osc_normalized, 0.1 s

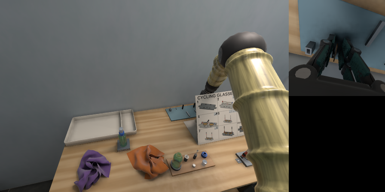R 930 -379 33, 14 4 -99, -29 96 0, 20. Base. Camera 137 7 677, 81 7 -59, 9 -100 0

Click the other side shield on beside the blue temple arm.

[-0.002, -0.001, -0.001, 0.000, 0.000, 0.000, 1.00, 0.000, 0.000, 0.000]
